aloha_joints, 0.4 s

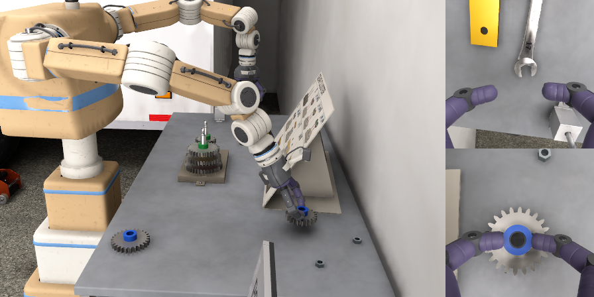R joints 95 26 -121 62 -43 -8 -132, 631 -328 39, 52 -7 -85, -14 -99 0, 23, tips 0 -22 130, 0 17 130. L joints 106 31 -121 59 -75 22 129, 495 386 92, 0 0 -100, -98 -21 0, 43, tips 0 30 130, 0 -30 130. Torso joints 484. Base. Camera 497 -1280 562, -5 93 -36, 100 6 1
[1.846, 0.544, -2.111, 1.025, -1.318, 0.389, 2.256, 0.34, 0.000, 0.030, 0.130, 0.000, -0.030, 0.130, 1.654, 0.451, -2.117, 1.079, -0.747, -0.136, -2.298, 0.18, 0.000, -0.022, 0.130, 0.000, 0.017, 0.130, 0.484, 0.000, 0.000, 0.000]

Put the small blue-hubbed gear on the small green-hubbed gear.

[1.845, 0.543, -2.112, 1.022, -1.317, 0.390, 2.255, 0.34, 0.000, 0.030, 0.130, 0.000, -0.030, 0.130, 1.876, 0.740, -2.102, 1.655, -0.835, -0.241, -2.325, 0.06, 0.000, -0.009, 0.123, 0.000, -0.003, 0.119, 0.485, 0.000, 0.000, 0.000]
